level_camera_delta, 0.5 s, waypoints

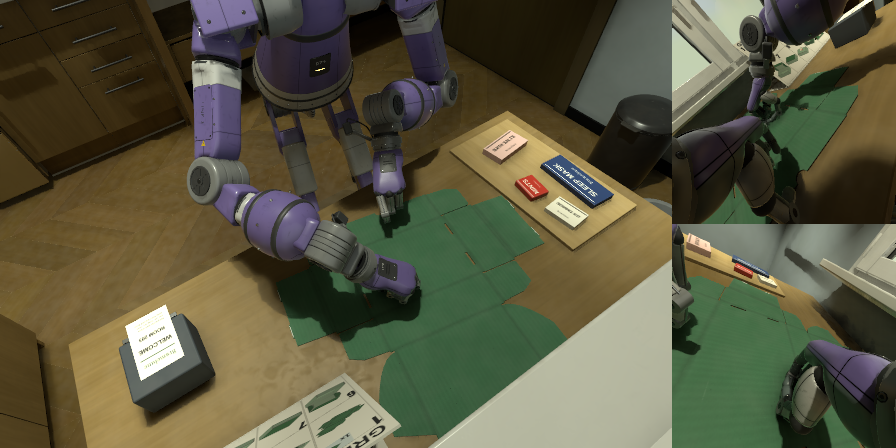R 54 727 372, 3 100 5, 99 -2 -12, 0, tips 18 43 103, 20 54 104, 6 45 63, -10 43 56. L 49 700 562, 6 99 -14, 1 14 99, 34, tips 15 -13 109, 15 -80 110, 6 -44 74, -10 -40 66. Base. Camera 722, -7 79 60, 100 9 0

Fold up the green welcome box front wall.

R496514502501500502500t503516490i503484492m500499500r500500500 L500510499500500500499i500500500m500500500r500500500 B500500500
